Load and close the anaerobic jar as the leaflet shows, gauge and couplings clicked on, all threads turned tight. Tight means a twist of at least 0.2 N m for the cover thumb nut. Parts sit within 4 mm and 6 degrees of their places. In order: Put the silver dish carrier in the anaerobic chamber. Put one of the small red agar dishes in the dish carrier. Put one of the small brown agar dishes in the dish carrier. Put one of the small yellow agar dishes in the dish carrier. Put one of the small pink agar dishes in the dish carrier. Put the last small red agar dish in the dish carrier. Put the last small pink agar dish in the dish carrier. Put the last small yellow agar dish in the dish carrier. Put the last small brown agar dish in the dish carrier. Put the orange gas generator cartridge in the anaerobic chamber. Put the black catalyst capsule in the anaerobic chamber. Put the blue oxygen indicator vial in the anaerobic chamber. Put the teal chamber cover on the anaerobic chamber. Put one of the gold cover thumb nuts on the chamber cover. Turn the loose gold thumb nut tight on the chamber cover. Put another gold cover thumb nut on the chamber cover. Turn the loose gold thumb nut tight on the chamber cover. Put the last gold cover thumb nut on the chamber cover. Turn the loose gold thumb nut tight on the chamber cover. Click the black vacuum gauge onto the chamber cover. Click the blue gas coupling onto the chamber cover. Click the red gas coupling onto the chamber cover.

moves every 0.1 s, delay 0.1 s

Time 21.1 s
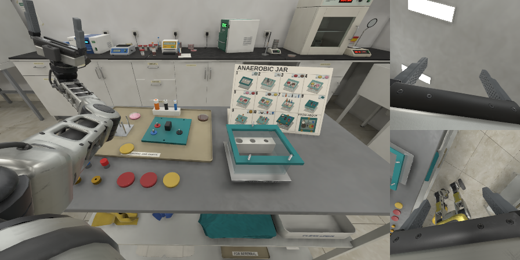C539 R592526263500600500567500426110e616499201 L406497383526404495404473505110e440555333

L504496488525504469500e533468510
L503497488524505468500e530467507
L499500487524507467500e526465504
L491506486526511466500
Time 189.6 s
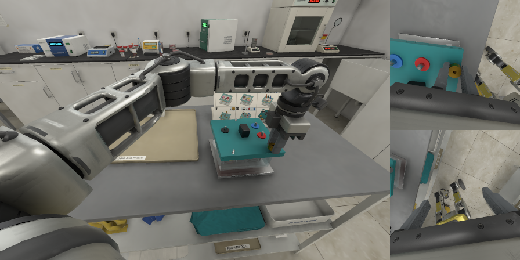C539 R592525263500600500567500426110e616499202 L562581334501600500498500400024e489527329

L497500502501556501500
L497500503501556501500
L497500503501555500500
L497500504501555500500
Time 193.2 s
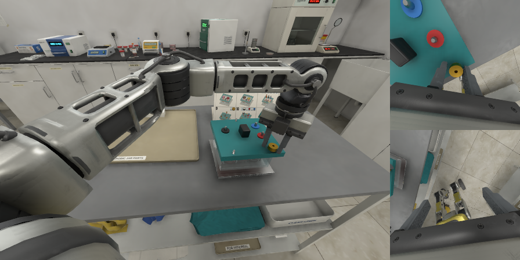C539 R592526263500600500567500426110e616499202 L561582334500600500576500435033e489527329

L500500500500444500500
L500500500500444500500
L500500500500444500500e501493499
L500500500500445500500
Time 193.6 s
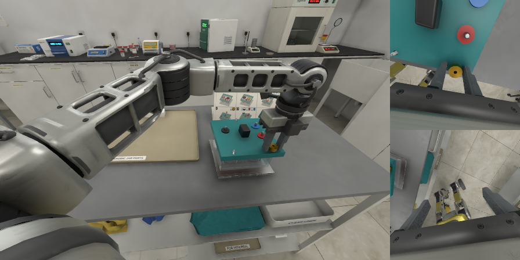C539 R592526263500600500567500426110e616499202 L561582334500600500597500523033e489526329

L500500500500445500500
L500500500500444500500
L500500500500448500500
L500500500499467500500
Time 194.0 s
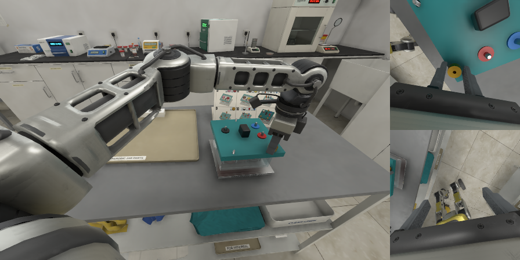C539 R592526263500600500567500426110e616499202 L561582334500600500549500587033e489524329

hold
L500500500500498500500
hold
hold
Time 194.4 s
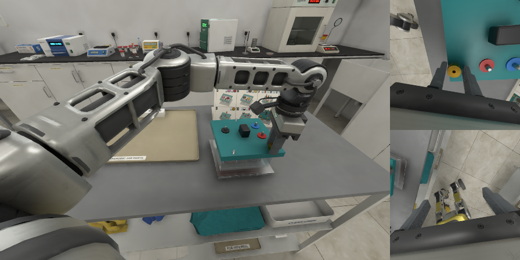C539 R592526263500600500567500426110e616499202 L561582334500600500521500598033e489524329

L500500500500524500489
L500500500500547500500
L500500501500555500500
L500500501500555500495
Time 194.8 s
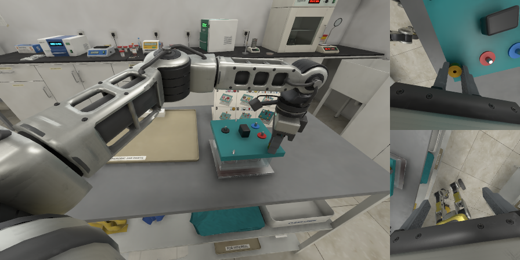C539 R592526263500600500567500426110e616499202 L561582334500600500553500585025e489524329

L500500501500556500500
L500500501500556500500
L499500500501556500500
L499501500500556500500
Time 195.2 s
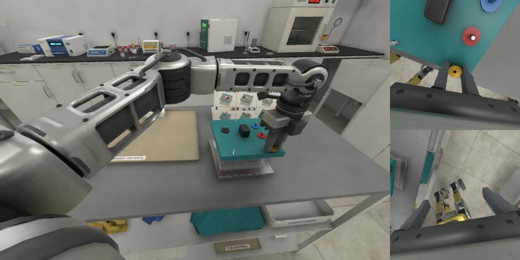C539 R592526263500600500567500426110e616499202 L561582334500600500598500518025e489526329

L499501500500556500500
L499501500500556500500
L498501500500556500500
L498501501500556500500
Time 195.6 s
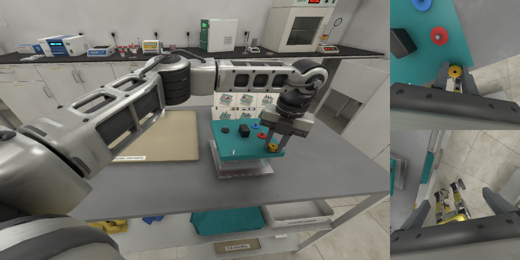C539 R592526263500600500567500426110e616499202 L561582334500600500579500439025e489527329

L498501501500556501500
L498501501500556501500
L498501501500555500500
L498501502500555500500
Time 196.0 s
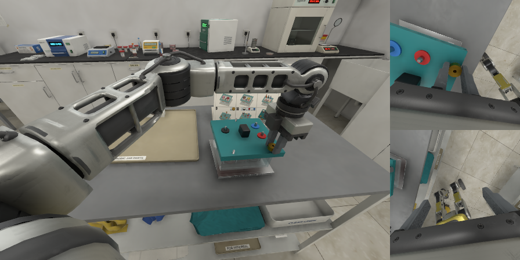C539 R592526263500600500567500426110e616499202 L561582334500600500508500400024e489527329

L498501502500556500500
L498501502501556500500
L498501502501556500500
L499501502500556500500
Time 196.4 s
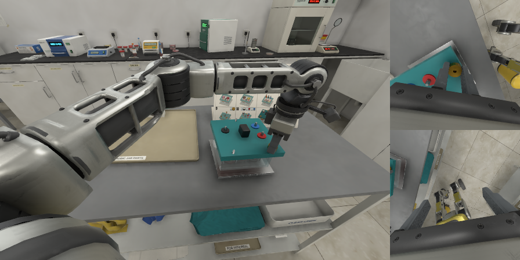C539 R592526263500600500567500426110e616499202 L561582334501600500439500421024e489528330

L499501502500556500500
L499501502501555500500
L499501502501555500500
L499501502501556500500
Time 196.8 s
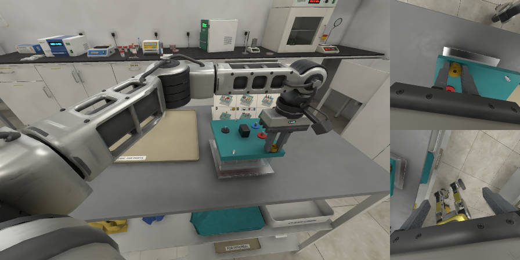C539 R592526263500600500567500426110e616499202 L561582334501600499400500492024e489529330

L499501502501556500500
L499501502501556500500
L499501502500556500500
L499501502500552500500
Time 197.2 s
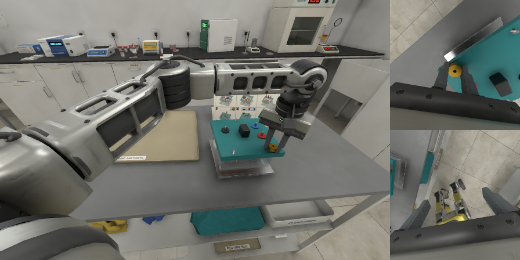C539 R592526263500600500567500426110e616499202 L561582334500600499435500576024e489529329

L499501502500532500500
L499501502500512500500
hold
hold
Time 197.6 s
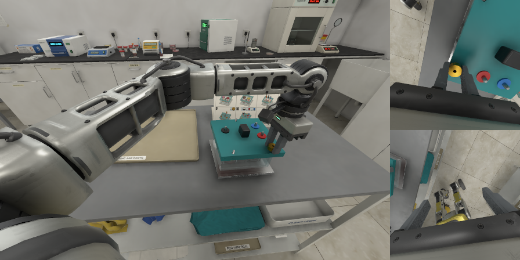C539 R592526263500600500567500426110e616499202 L561582334500600499480501598024e489530329

L499501502500476500510
L499501502500452500509
L499501502500443500500
L501500499500444500500
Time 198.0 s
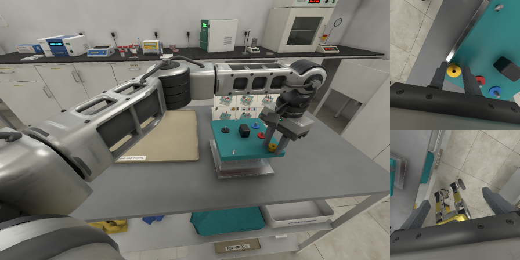C539 R592526263500600500567500426110e616499202 L561582334500600499448500586033e489530329

L501499499500444500500
L500500499500444500500
L500500500500444500500
L500500500500444500500
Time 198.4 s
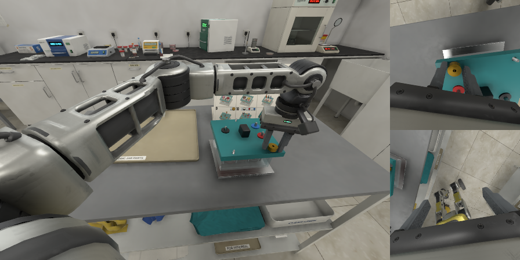C539 R592526263500600500567500426110e616499202 L561582334500600499404500528033e489529330

L500500500500444500500
L500500500500444500500
L500500500500445500500
L500500500500445500500e499496500
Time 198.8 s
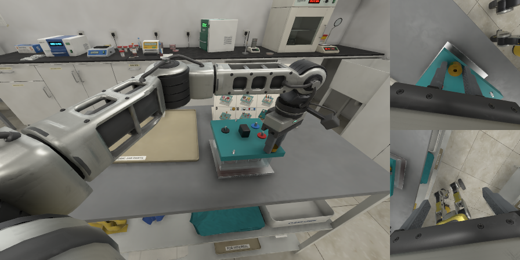C539 R592526263500600500567500426110e616499202 L561582334500600500421500439033e489529330

L500500500500444500500
L500500500500444500500
L500500500500444500500
L500500500500444500500
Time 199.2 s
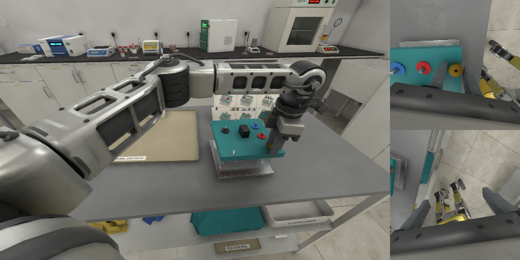C539 R592526263500600500567500426110e616499202 L561582334500600500492500400033e489528330

L500500500500444500500
L500500500500444500500
L500500500500444500500
L500500500500444500500
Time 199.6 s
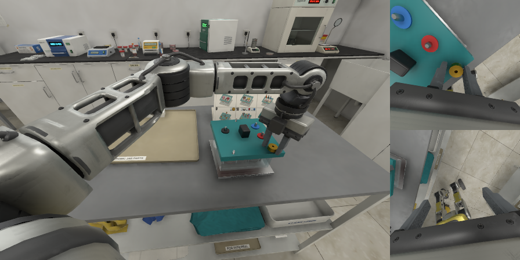C539 R592526263500600500567500426110e616499202 L561582334500600500569500427033e489528329

L500500500500444500500
L500500500500444500500
L500500500500444500500
L500500500500444500500
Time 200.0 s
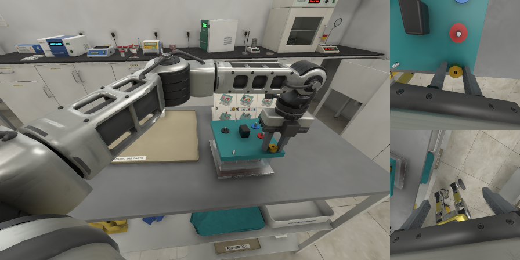C539 R592526263500600500567500426110e616499202 L561582334500600500600500503033e489527329

L500500500500444500500e501494499
L500500500500444500500
L500499500500445500500
L500500500499448500500
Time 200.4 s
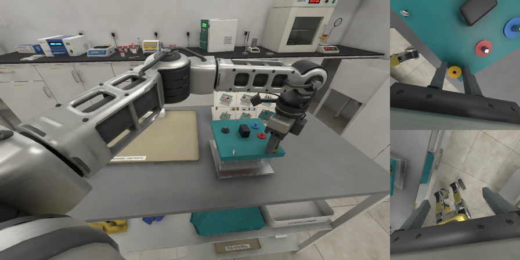C539 R592526263500600500567500426110e616499202 L561582334500600500565500576033e489525329

L500500500500467500500
L500500500500488500500
hold
hold
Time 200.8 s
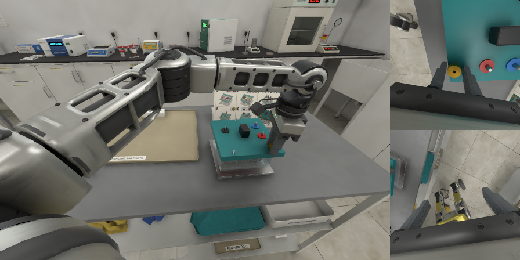C539 R592526263500600500567500426110e616499202 L561582334500600500520500598033e489524329

L500500500500524500489
L500500500500547500500
L500500500500555500500
L500500501500556500497
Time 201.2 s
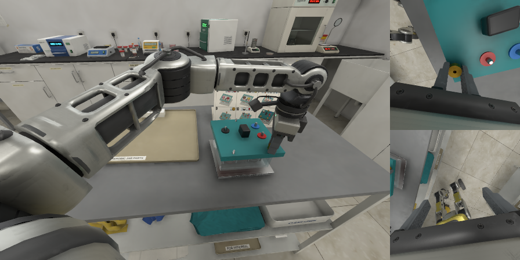C539 R592526263500600500567500426110e616499202 L561582334500600500552500586024e489525329

L500500501500556500500
L500500501500556500500
L499500500500556500500
L499500500500556500500
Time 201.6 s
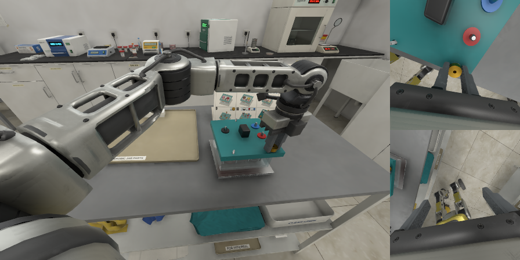C539 R592526263500600500567500426110e616499202 L561582334500600500598500519024e489526329

L499500500500556500500
L499500500500556500500
L498500500500556500500
L498500501500556500500
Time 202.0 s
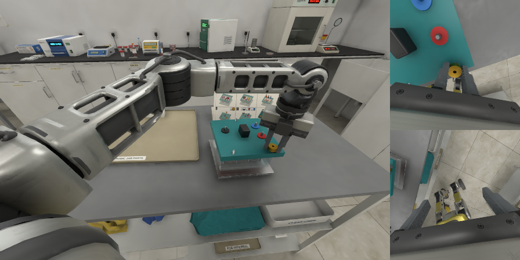C539 R592526263500600500567500426110e616499202 L561582334500600500580500440024e489527329

L498500501500556500500
L498501501500556500500
L498501501500556500500
L498501501500555500500
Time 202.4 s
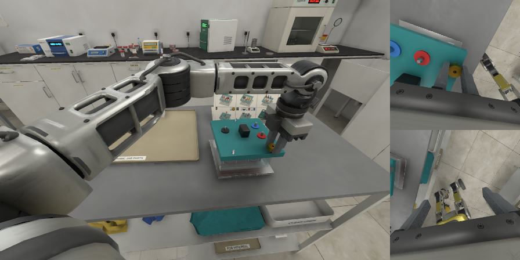C539 R592526263500600500567500426110e616499202 L561582334501600500508500400024e489528329

L498501502500555500500
L498501502501556500500
L498501502501556500500
L498501502501556500500
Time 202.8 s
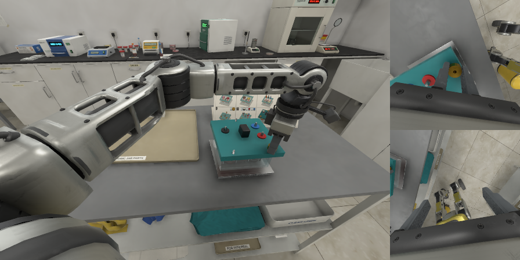C539 R592526263500600500567500426110e616499202 L561582334501600500440500420024e489529330

L498501503501556500500
L498501503501556500500
L499501503501556500500
L499501503501555500500
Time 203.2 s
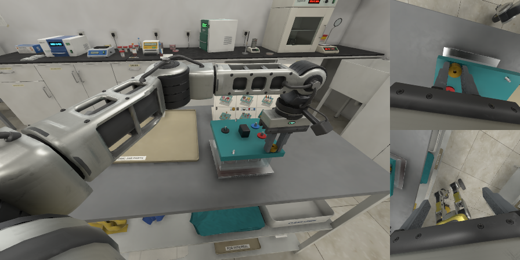C539 R592526263500600500567500426110e616499202 L561582333501600499400501492024e489529330

L499501503501555500500
L499501503501556500500
L499501503501556500500
L500501502501552500500
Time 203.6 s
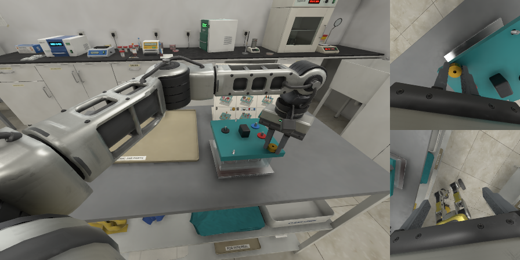C539 R592526263500600500567500426110e616499202 L561582334500600499435501576024e489530330

L500501502501533500500
hold
hold
hold
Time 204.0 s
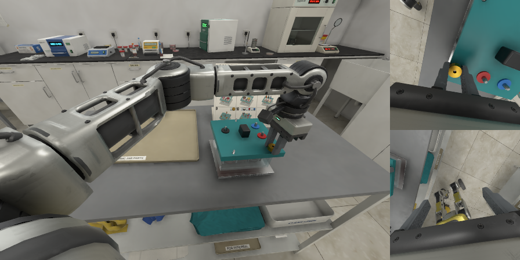C539 R592526263500600500567500426110e616499202 L561582334500600499479501598024e489530329

L500501502500476500510
L500501502500452500508
L500501501500443500500
L500500499500443500500
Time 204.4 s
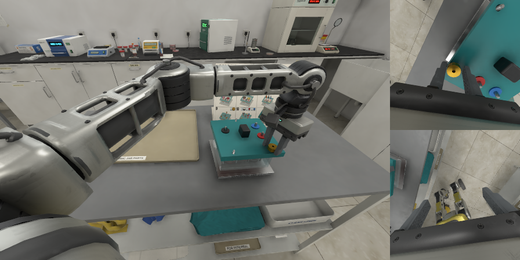C539 R592526263500600500567500426110e616499202 L561582334500600499448501585032e489530329

L500499499500443500500
L500500500500443500500
L500500500500443500500
L500500500500443500500
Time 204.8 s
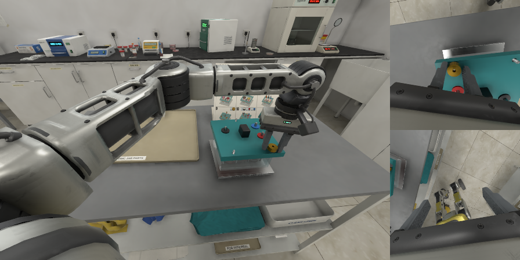C539 R592526263500600500567500426110e616499202 L561582334500600499404501527032e489530330

L500500500500443500500
L500500500500443500500
L500500500500443500500
L500500500500443500500e500495500
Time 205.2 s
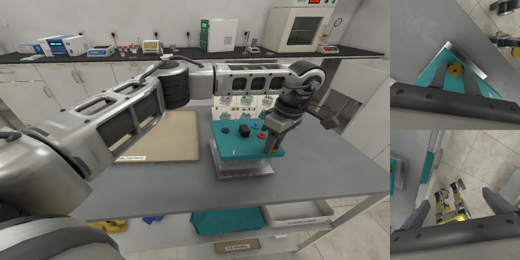C539 R592526263500600500567500426110e616499202 L561582334501600500423500436032e488529330

L501500500500443500500
L501500500500443500500
L500500500500443500500
L500500500500443500500
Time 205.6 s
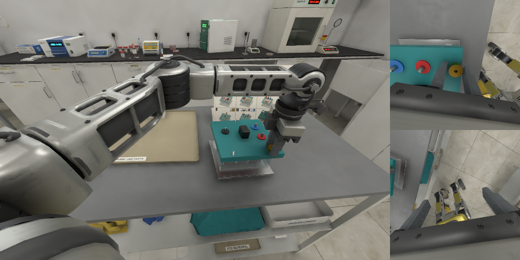C539 R592527263500600500567500426110e616500201 L561584334500600500498500400032e489529330

L499500500500443500500
L500500500500442500500
L500500500500442500500
L500500500500443500500
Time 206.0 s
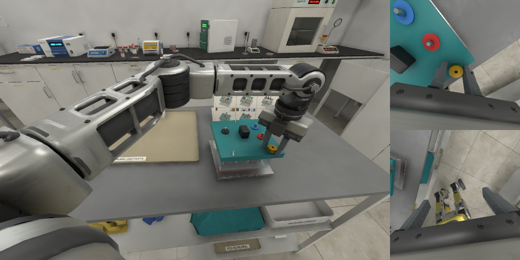C539 R592527263500600500567500426110e616500201 L561583334500600500566500425032e489529329

L500500500500443500500
L500500500500443500500
L500500500500443500500
L500500500500447500500e500496499
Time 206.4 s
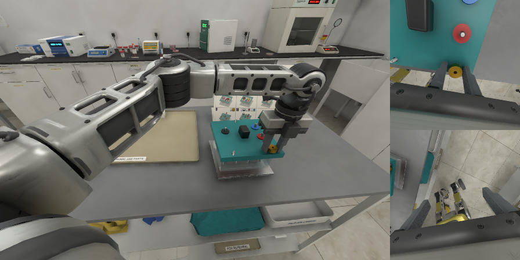C539 R592527263500600500567500426110e616500201 L561584334500600500599500512032e489528329

L500500500500467500500
L500499500500488500500
hold
hold
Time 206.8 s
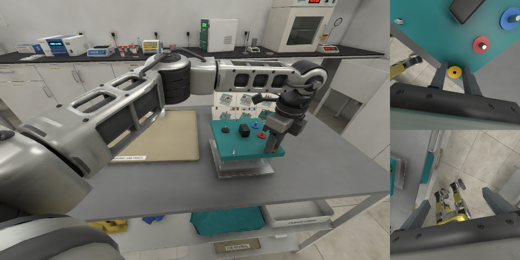C539 R592525263500600500567500426110e616499202 L561582334500600500581500559032e489526329

L500501500500523500467
L500501500500545500500
L500500500500553500500
L499500500500554500500
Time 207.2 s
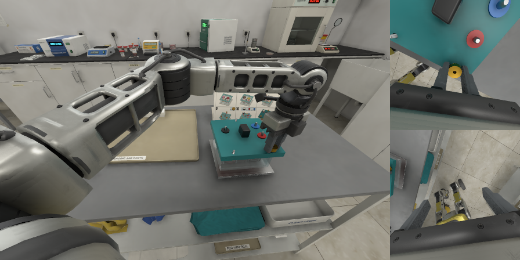C539 R592525263500600500567500426110e616499202 L561582334500600500592500539025e489526329

L499500500500554500500
L499500500500554501500
L499500500500554500500
L498500500500554500500
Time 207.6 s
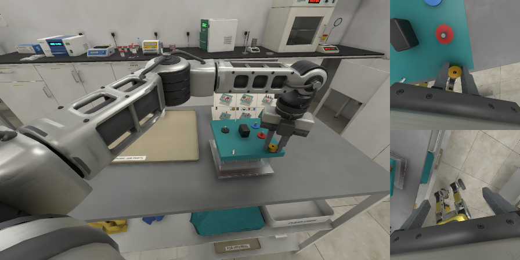C539 R592526263500600500567500426110e616499202 L561582334500600500592500461025e489527329

L498500500500553501500
L498500501500553501500
L497500501500554500500
L497500501500554500500
